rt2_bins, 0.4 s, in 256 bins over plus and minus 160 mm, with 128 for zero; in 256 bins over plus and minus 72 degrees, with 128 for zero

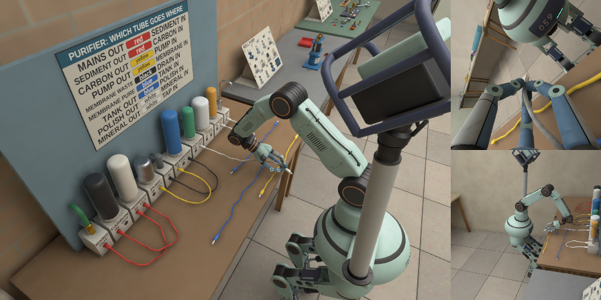R 270 -129 855, -86 -14 -48, 48 9 -88, 2, tips 0 -11 148, 5 6 145, -6 6 146. Base. Camera 48 754 1766, 37 -63 -68, -86 -51 0

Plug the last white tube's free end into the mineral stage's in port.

0 144 111 147 142 96 149 255 128 128 128 128 128 128 128 128 128 128 128 128
